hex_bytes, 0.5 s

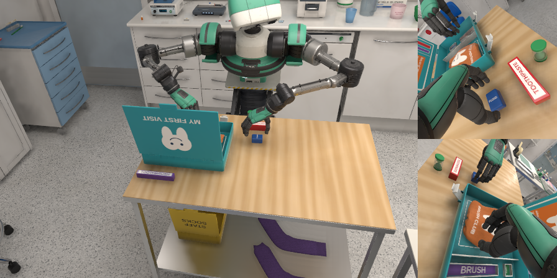R -128 829 1217, 1 100 -1, 87 -1 -49, 24, tips 15 27 125, 21 66 125, 4 66 125, -13 67 122, -28 68 109. L 151 887 1177, 0 100 1, 98 0 -17, 65, tips 15 -7 124, 21 -87 125, 4 -87 126, -13 -87 122, -27 -89 109. Base. Camera 1739, -4 62 79, 100 6 0

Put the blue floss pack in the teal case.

800800800800800800C018008008008008008008008008008008008008008008007E381293D8008007E56C38087DF8017FF83080080083780080083280080183C80D800800800
